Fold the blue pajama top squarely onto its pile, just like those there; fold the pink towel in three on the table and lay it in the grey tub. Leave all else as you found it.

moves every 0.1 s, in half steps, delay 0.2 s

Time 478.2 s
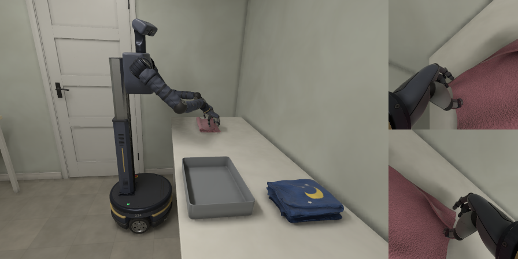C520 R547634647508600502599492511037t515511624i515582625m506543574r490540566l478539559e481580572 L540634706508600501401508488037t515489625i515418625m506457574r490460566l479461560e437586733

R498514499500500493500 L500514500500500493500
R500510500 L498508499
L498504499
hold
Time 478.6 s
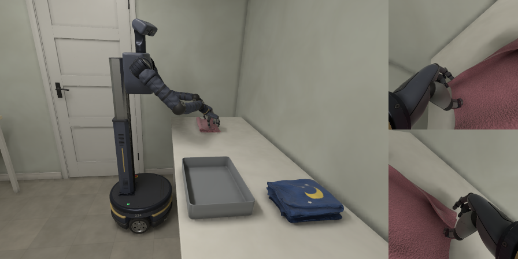C520 R547636647514599502598486511037t515511624i515582625m506543574r490540566l478539559e479581572 L540636706513599501402514488037t515489625i515418625m506457574r490460566l479461560e434587732

hold
R506500502 L507500500
R513502502 L513500502
R518500503 L518502503
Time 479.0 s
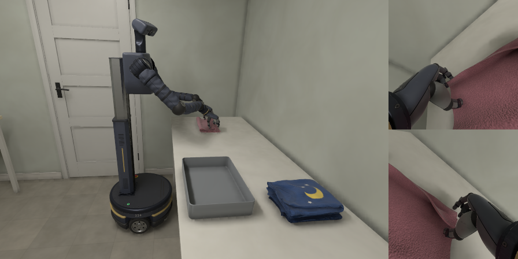C520 R547637647514599502598486511037t515511624i515582625m506543574r490540566l478539559e479581572 L541637706514599501402514488037t515489625i515418625m506457574r490460566l479461560e435587732

R518500503 L518500503
R518496503 L519496501
R519494501 L518492503
R520490502 L519490504
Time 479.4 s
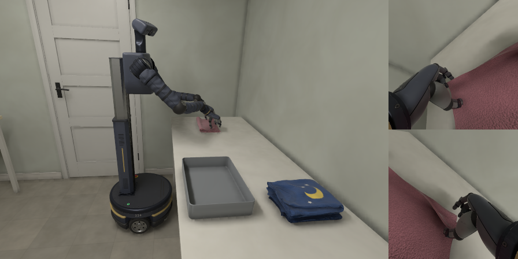C520 R551637648514599502598486511037t515511624i515582625m506543574r490540566l478539559e480580574 L545637707513599501402513488037t515489625i515418625m506457574r490460566l479461560e438587730

R522490503 L522490503501500498500
R522490503 L522492503
R520492502e511486508 L522492503
R520496502e510486510 L520496502
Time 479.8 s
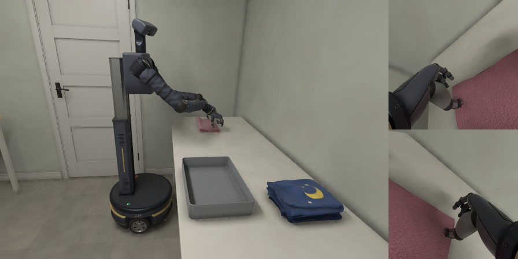C520 R556635648514599502598486511037t515511624i515582625m506543574r490540566l478539559e482578576 L549635708514599502402514489037t515489625i515418625m506457574r490460566l479461560e442586729

R522500503 L520500502
R518506503 L519504504
R515508503 L516508501
R512510501 L512510501
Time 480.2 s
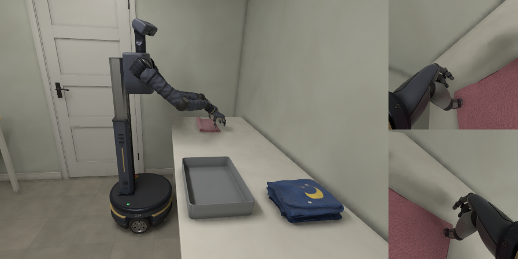C520 R560635649514599502598486512037t515511624i515582625m506543574r490540566l478539559e484576579 L554635708514599502402514489037t515489625i515418625m506457574r490460566l479461560e446584727

R509510501 L507512500
hold
hold
R500500500 L500500500
